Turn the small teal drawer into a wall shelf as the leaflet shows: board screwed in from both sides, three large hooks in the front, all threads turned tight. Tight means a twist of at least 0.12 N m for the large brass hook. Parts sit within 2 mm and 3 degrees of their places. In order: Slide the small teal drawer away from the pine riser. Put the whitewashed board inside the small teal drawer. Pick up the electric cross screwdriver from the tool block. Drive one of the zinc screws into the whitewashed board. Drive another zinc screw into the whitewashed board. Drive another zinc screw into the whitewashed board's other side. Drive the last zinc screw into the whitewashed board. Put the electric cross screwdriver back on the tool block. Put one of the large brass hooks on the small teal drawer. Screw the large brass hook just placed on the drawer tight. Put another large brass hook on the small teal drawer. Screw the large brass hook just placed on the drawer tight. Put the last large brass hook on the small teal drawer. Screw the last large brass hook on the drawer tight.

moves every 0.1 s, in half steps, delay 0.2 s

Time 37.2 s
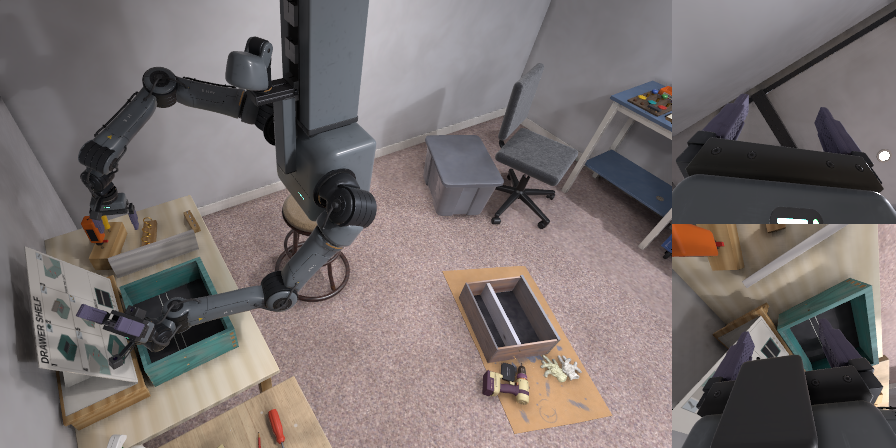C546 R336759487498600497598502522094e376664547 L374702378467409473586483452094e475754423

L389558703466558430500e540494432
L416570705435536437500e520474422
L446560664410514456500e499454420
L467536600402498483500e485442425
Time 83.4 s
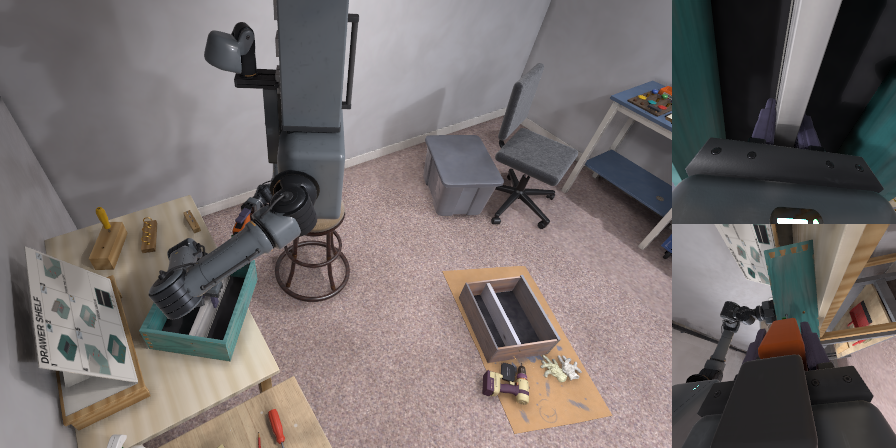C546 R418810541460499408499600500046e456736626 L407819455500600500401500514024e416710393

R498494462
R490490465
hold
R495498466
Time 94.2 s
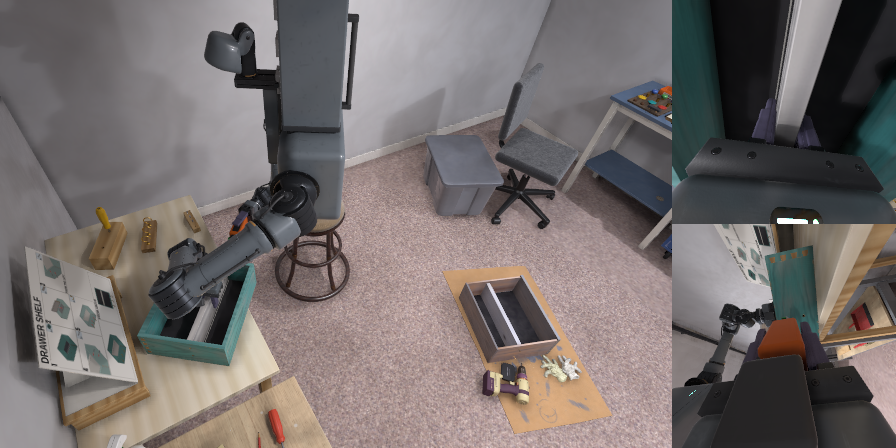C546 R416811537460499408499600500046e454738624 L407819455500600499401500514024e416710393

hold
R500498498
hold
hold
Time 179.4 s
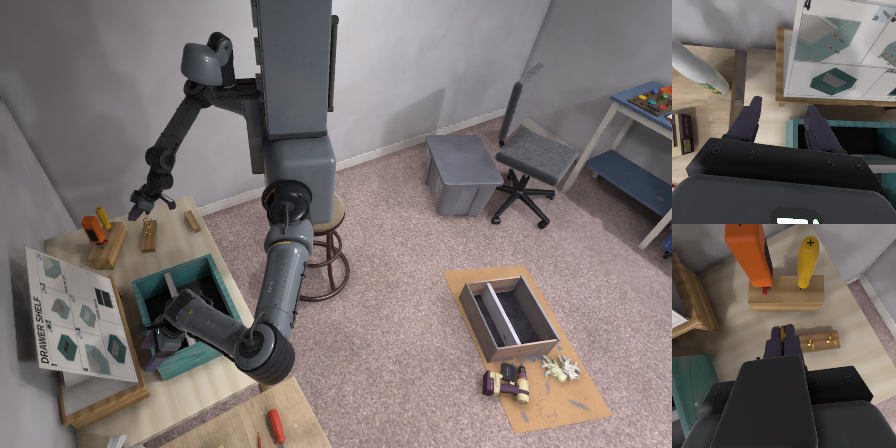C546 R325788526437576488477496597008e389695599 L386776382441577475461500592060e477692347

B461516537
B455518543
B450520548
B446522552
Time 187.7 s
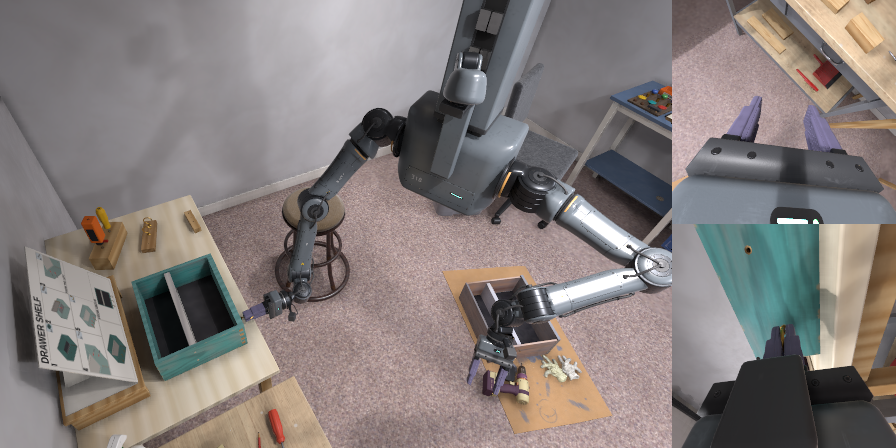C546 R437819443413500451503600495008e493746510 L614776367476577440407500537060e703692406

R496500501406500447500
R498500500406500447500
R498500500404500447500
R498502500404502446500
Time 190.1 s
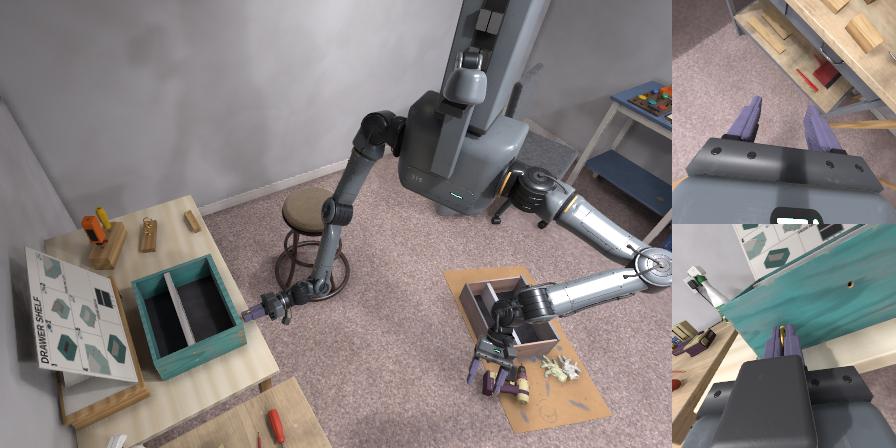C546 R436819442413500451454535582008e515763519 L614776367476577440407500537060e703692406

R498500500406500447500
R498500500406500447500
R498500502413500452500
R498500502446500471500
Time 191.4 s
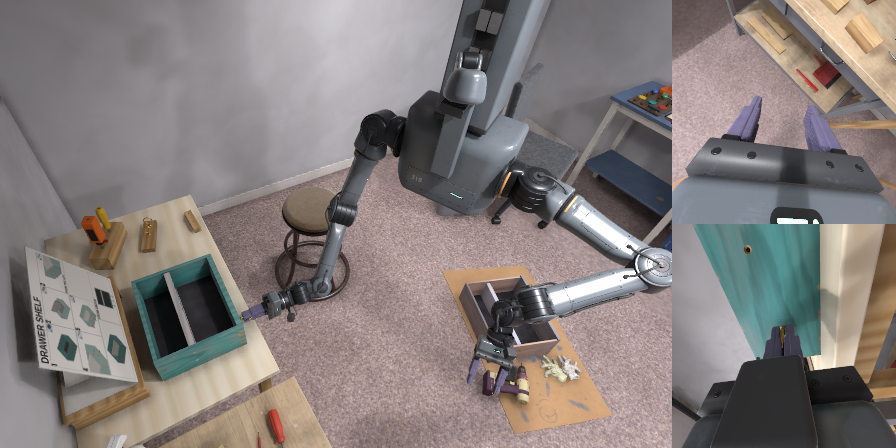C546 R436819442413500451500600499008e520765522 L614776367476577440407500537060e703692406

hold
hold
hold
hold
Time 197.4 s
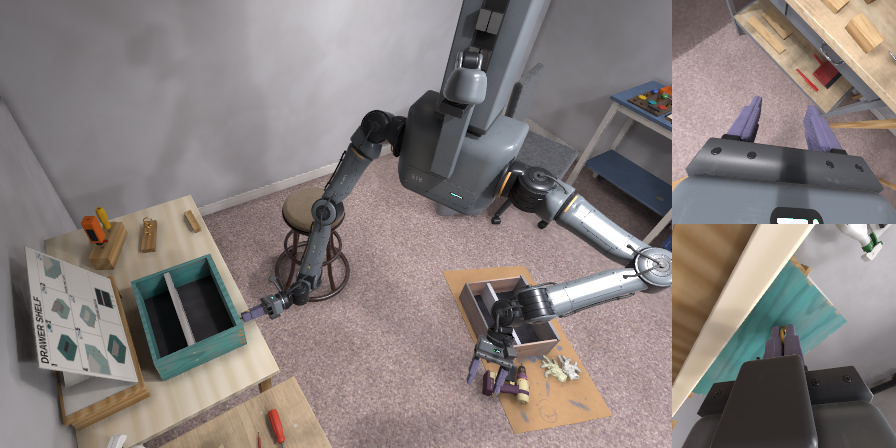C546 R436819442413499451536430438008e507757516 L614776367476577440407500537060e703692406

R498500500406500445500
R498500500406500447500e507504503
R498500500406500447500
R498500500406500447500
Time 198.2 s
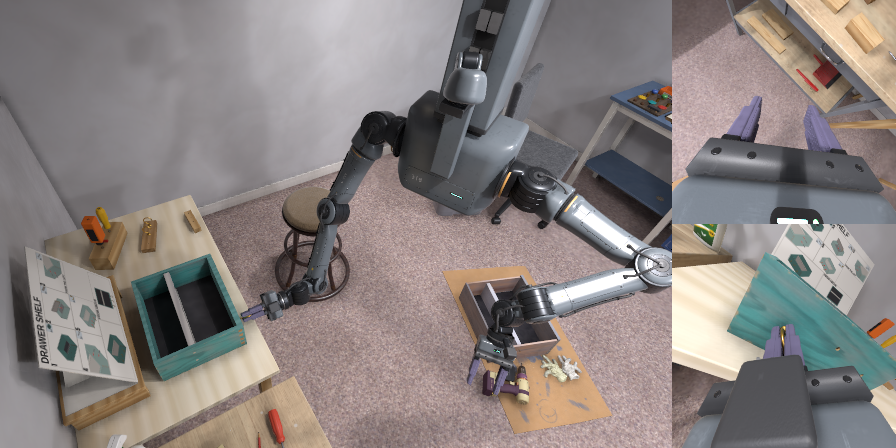C546 R436819442413500451463436567008e511760518 L614776367476577440407500537060e703692406

R500502500406500447500
R500502500406500447500e507504503
R500502500406500447500
R500502500406500447500
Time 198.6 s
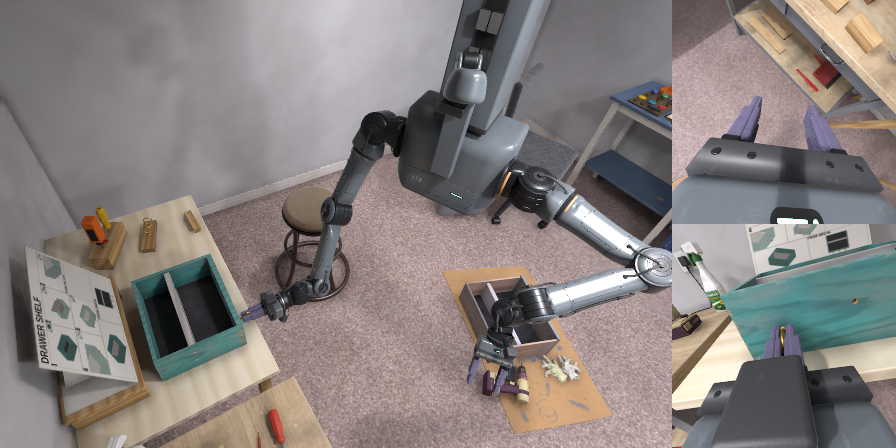C546 R436819442413500451452514586008e515762519 L614776367476577440407500537060e703692406

R500502500406500447500
R500502500406500447500
R500502500406500447500
R500500500413500450540e511504506
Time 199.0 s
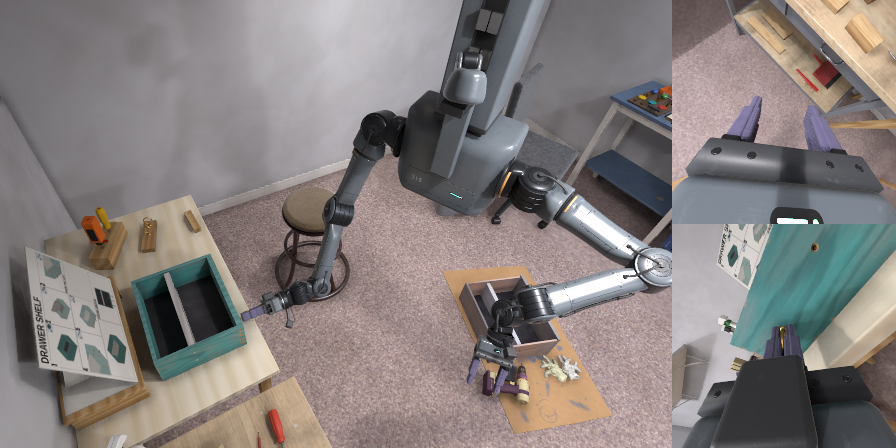C546 R436819442413500451472583549008e517763520 L614776367476577440407500537060e703692406

R500500500446500469500
hold
hold
hold
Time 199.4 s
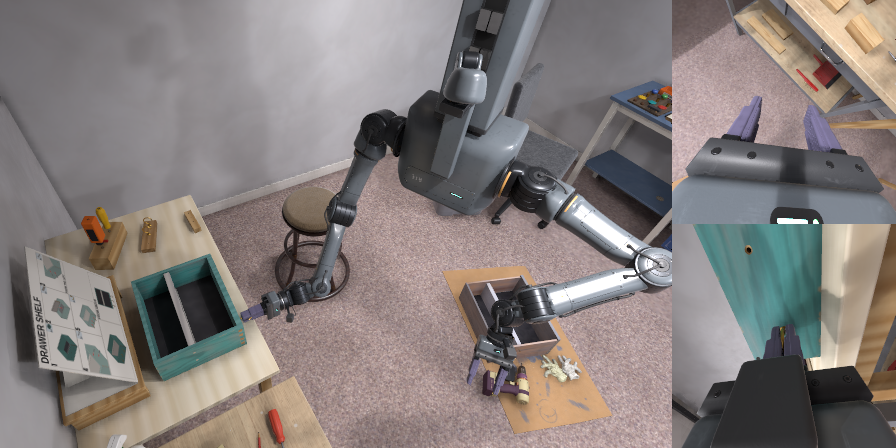C546 R435819442413500451500600500014e520764521 L614776367476577440407500537060e703692406

hold
hold
hold
R500500500540500522500
R500500500580500546500
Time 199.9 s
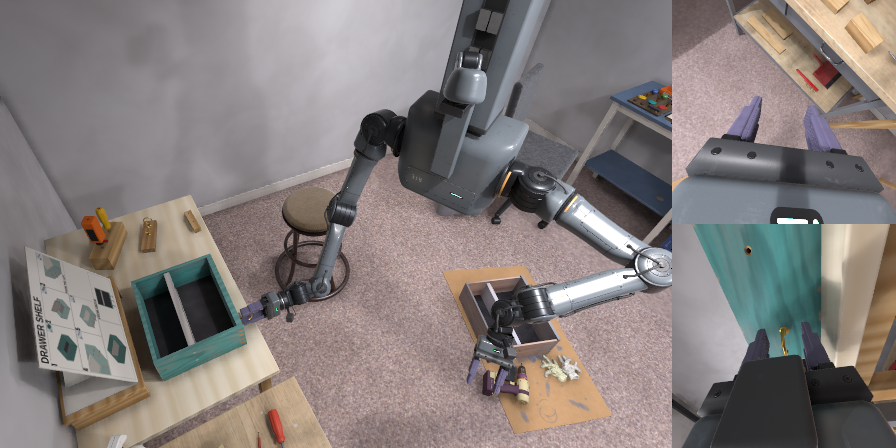C546 R436819442413500451500600500048e520764521 L614776367476577440407500537060e703692406

R500500500594500553500
R500500500594500553500
R498500500594500553500
R500500500594500553500
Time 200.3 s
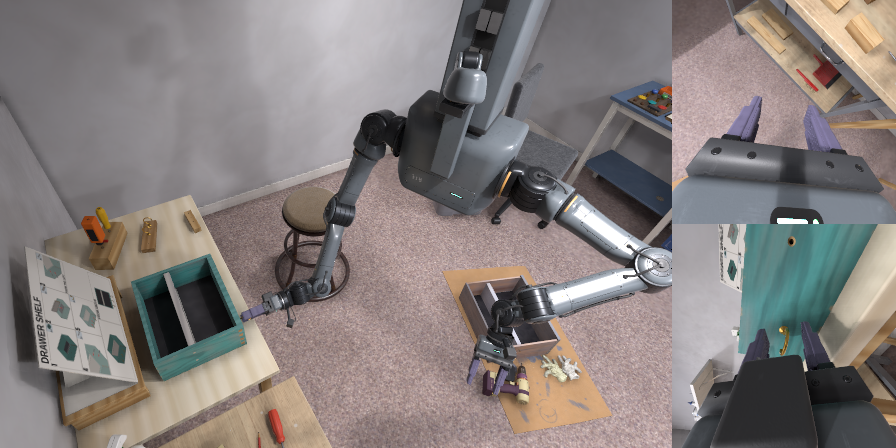C546 R436819442413500451470578554048e517763520 L614776367476577440407500537060e703692406

R500500500594500553500e482492494
R500500500594500553500
R498498500594502553500
R500500500594502553500
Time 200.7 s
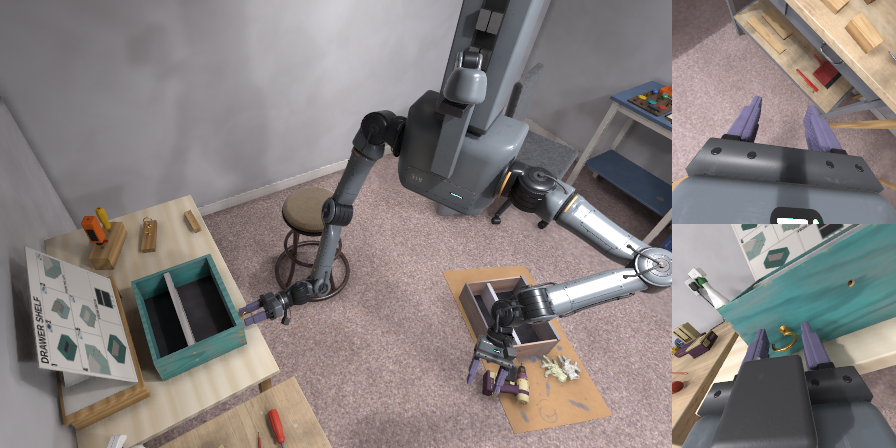C546 R436819442413500451451517586048e515762518 L614776367476577440407500537060e703692406

R500500498594500553500
R500500500593500551500
R500500500594500553500
R500500500594500553500e485492495
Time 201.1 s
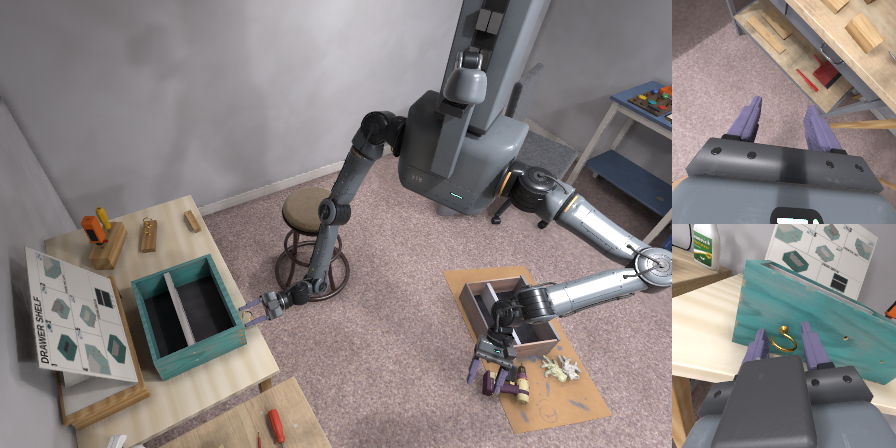C546 R436819442413499451462438568048e512761517 L614776367476577440407500537060e703692406

R502500498594500553500
R498500500594500553500
R500502500594500553500
R500500500594500553500
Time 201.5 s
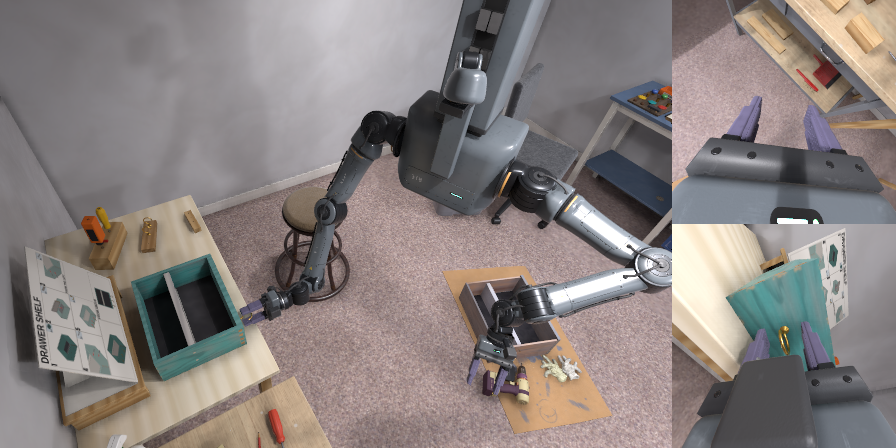C546 R436819442413500451502400496048e508759517 L614776367476577440407500537060e703692406

R500498500594502553500
R500500500592502553500e485488495
R500500500594500553500
R498500500594500553500
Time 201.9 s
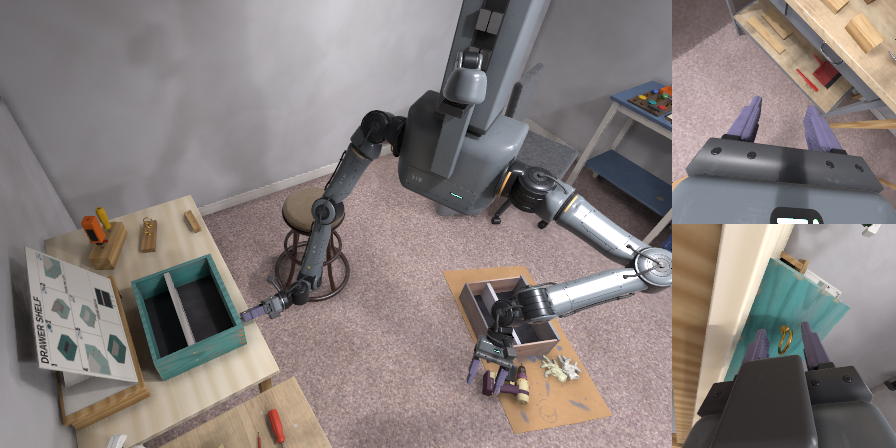C546 R436819442413500451534429439048e507758517 L614776367476577440407500537060e703692406

R500502500593500551500
R502500498593500551500
R498498500594500553500
R500500500594500553500
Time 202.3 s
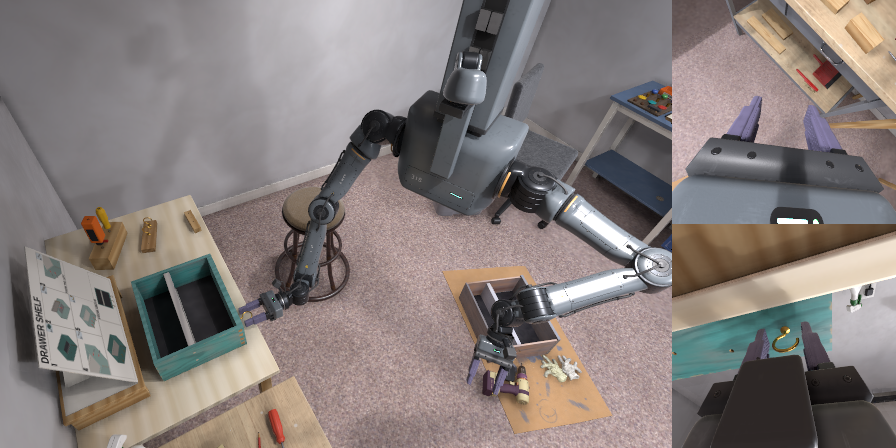C546 R436819442413500451549504413048e503755516 L614776367476577440407500537060e703692406

R502500500594500553500
R500500500594500553460
R498500500594500553460e476476485
R500500498587500548460
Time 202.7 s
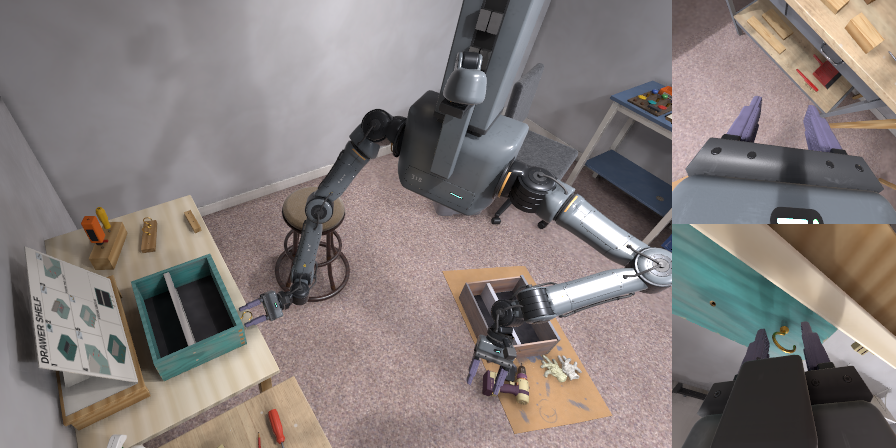C546 R436819442413499451527583451048e498751514 L614776367476577440407500537060e703692406

R498500498554502529500
R500500500
R502500502502500502462
R500500500
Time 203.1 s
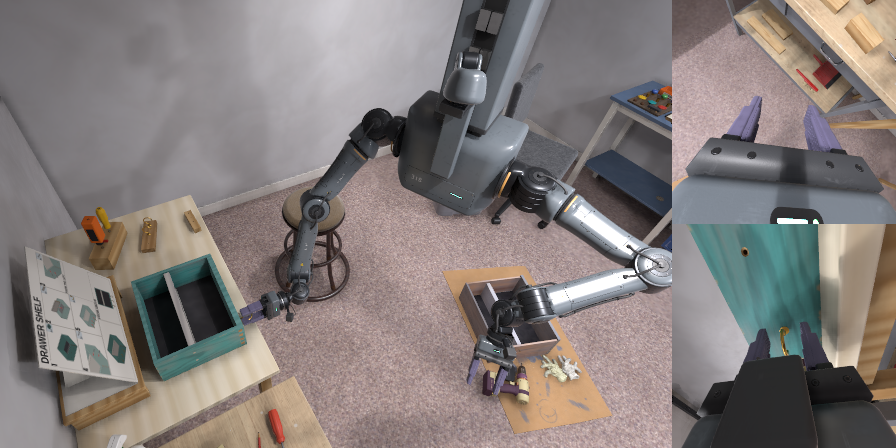C546 R435819442413500452500600500031e495748511 L614776367476577440407500537060e703692406

hold
hold
hold
hold
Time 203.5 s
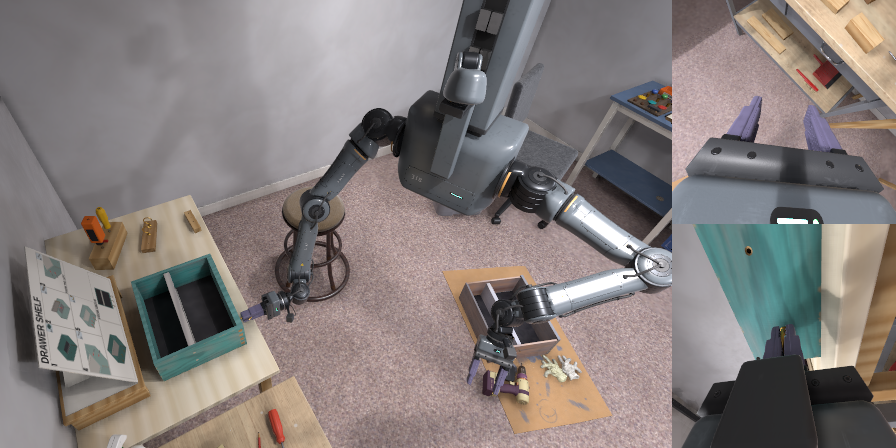C546 R436819442413499451499600500008e495748511 L614776367476577440407500537060e703692406

R500500500460500476500
R500500498418498453500
R500500498406500447500
R500500500406500447500
R500500500404500447500
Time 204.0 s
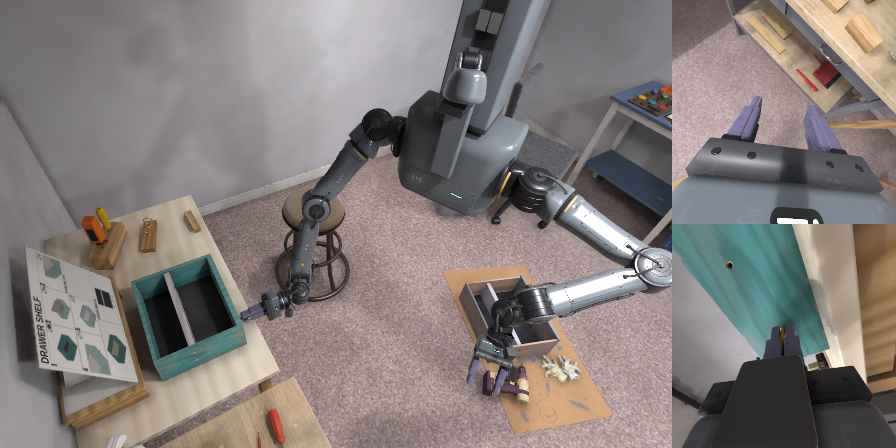C546 R436819442413500451517594470008e496750513 L614776367476577441407500537060e703692406

R500498500406500447500
R500498500406500447500
R500498500406500447500
R500498500406502447500
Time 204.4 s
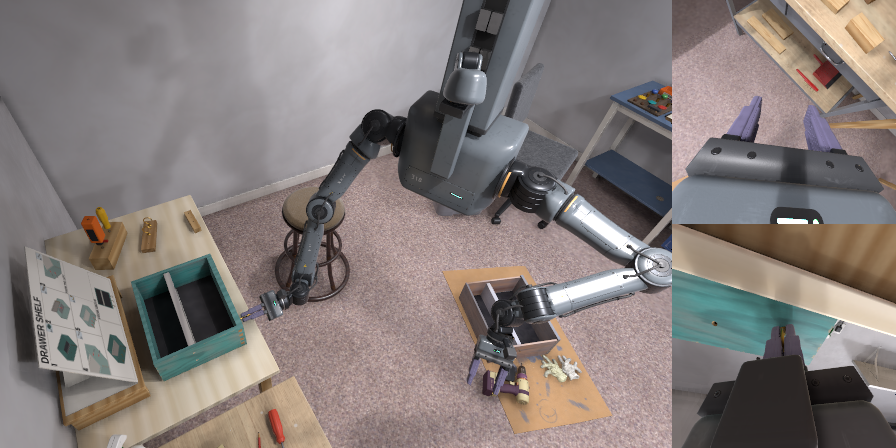C546 R436819442413500451546537419008e501754515 L614776367476577440407500537060e703692406

R500498500406502447500e513508501
R498498500406500447500
R498498500404500447500
R498500500404500447500
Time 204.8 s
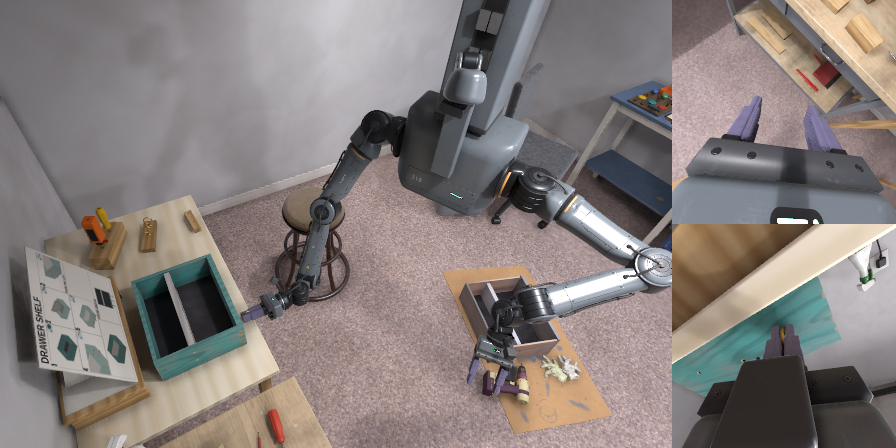C546 R436819442413500451544456422008e505757516 L614776367476577440407500537060e703692406

R498500502406500447500
R498500502406500447500
R498500502406500447500
R498500502406500447500
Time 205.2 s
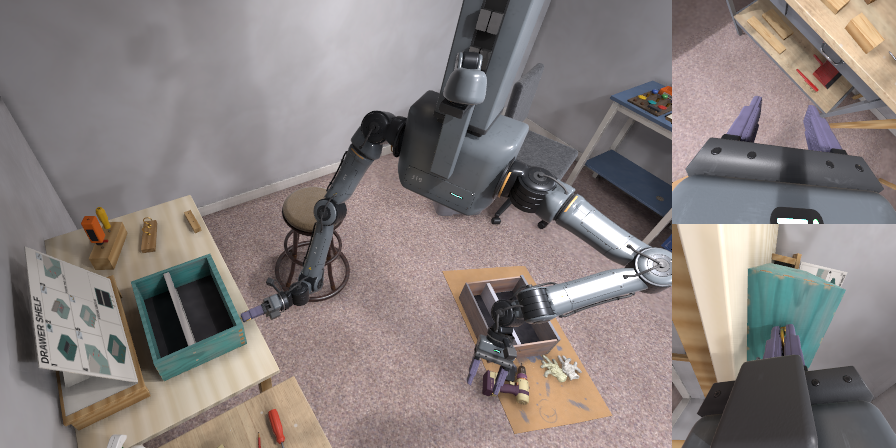C546 R436819442413499451514404477008e509759517 L614776367476577440407500537060e703692406

R498502502406500447500e503502503
R498502500406500447500
R498502500408498447500
R500502500406498447500
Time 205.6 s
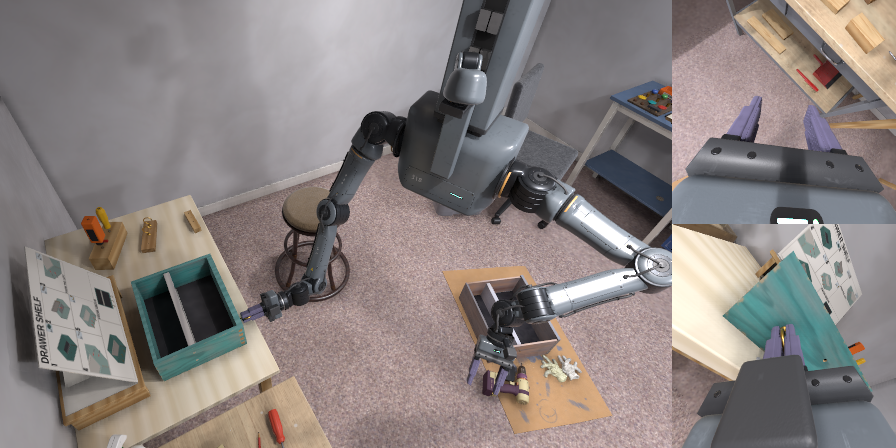C546 R435819442413499451475416547008e511760517 L614776367476577440407500537060e703692406

R500502502406500447500
R500502500406500447500
R500502500406500447500
R500502500406500447500
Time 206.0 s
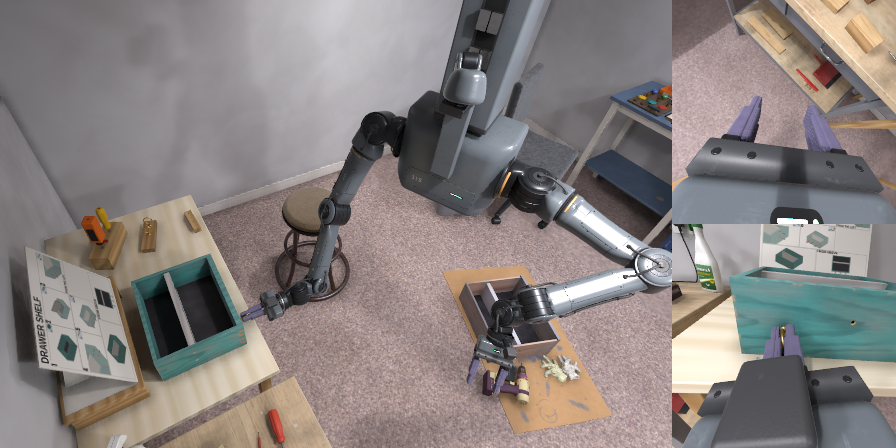C546 R435819442413499451452483586008e513762518 L614776367476577440407500537060e703692406

R500502500406498447500e513504501
R500502500406498447500
R500502500406500447500
R502502498406500445500
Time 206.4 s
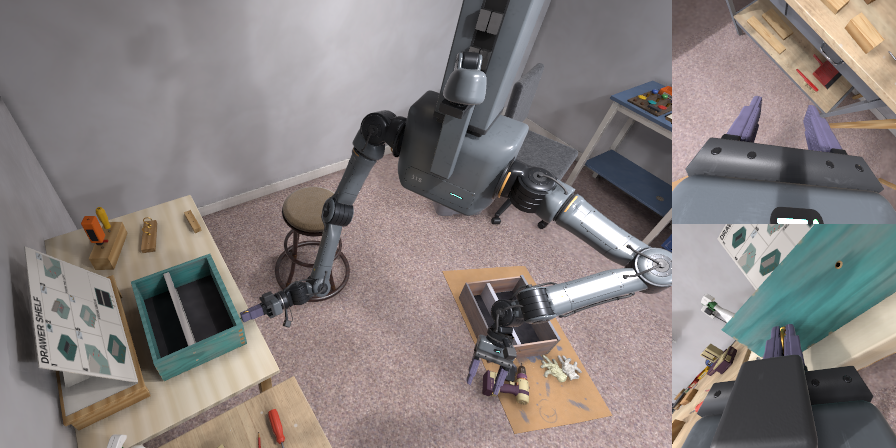C546 R435819442413499451464570562008e517763520 L614776367476577440407500537060e703692406

R502502498413500450540
R502500498446500471500
R502500500481500490500e496500501
hold
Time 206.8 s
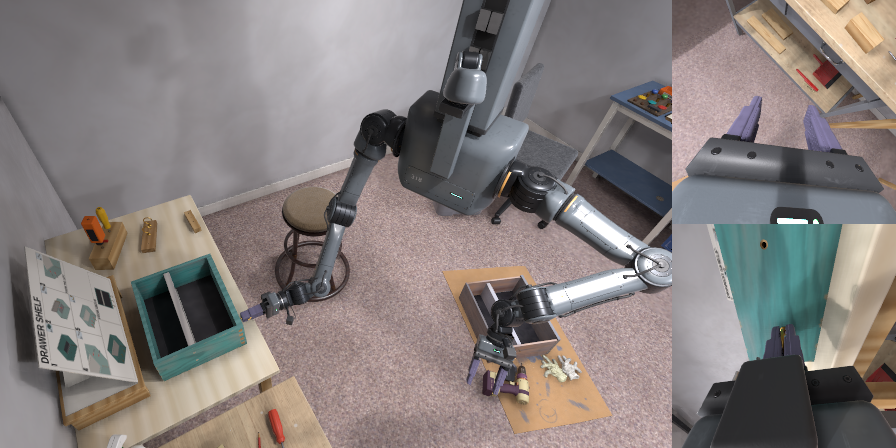C546 R435819442413500452495600508008e520765521 L614776367476577441407500537060e703692406

hold
R500500498
hold
hold
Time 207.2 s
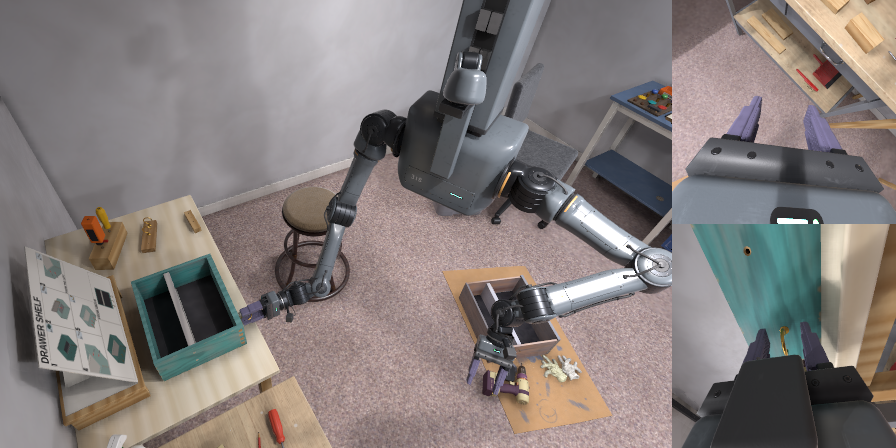C546 R435819442413500451500600499048e519765521 L614776367476577440407500537060e703692406

hold
R500500500542500523500
R500500500582500545500
R500500500593500551500
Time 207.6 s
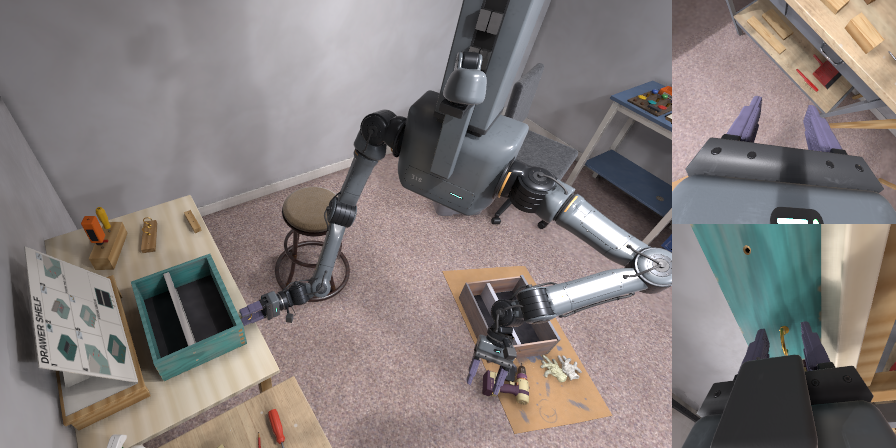C546 R435819442413500452497600504048e519765521 L614776367476577440407500537060e703692406

R500500500594500553500
R500500500594500553500
R500500500594500553500
R498500500594500553500
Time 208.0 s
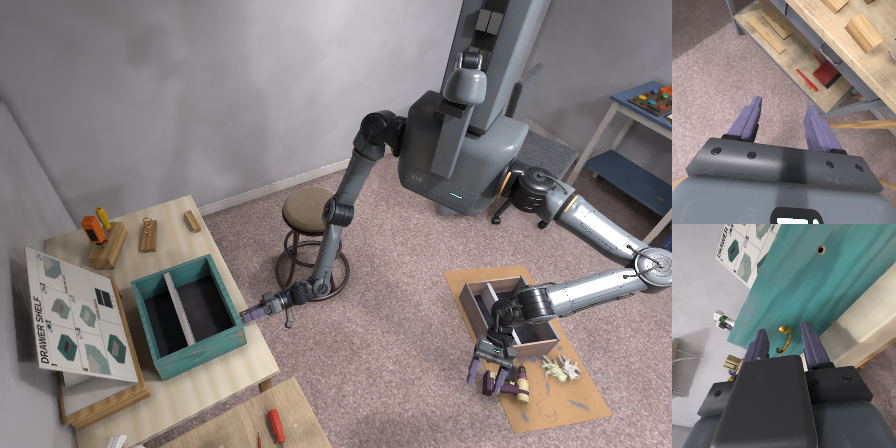C546 R435819442413500451462564567048e517763520 L614776367476577440407500537060e703692406

R500500500594500553500
R500498500594500553500e484490491
R500500500594500553500
R498498500594500553500
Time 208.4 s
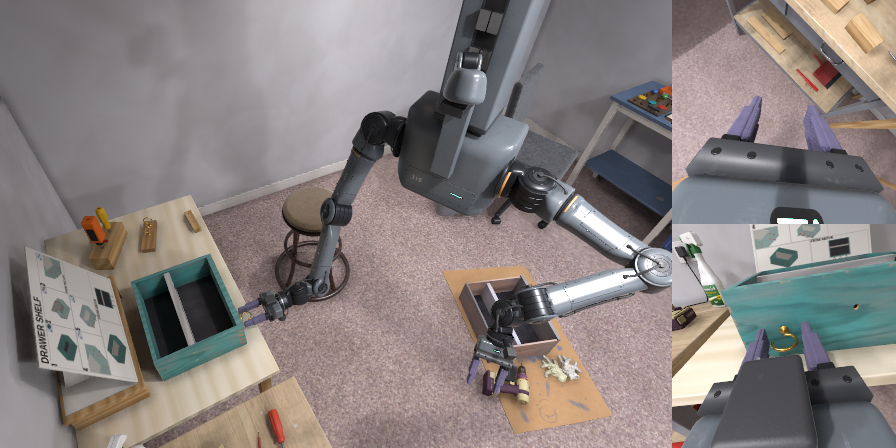C546 R435819442413500451452485586048e514762518 L614776367476577440407500537060e703692406

R500502500594502553500
R500500500594500553500
R502500498593500551500
R498500502594502553500
